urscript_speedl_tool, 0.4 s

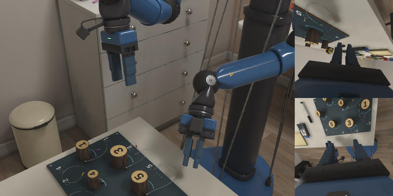R -63 437 734, 10 97 -24, -60 25 76, 54. L 113 636 627, -22 68 -70, 95 -1 -31, 16. Base. Camera 1491, 0 56 83, 100 0 0

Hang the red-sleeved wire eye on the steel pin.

speedl(in_tool([-0.021, 0.079, -0.030, 0.32, -0.02, 0.49]), a=5) # right
rq_move(217) # right
speedl(in_tool([0.068, -0.195, -0.076, 0.15, 0.04, 0.13]), a=5) # left
rq_move(212) # left
set_base([0.000, 0.001, 0.001])
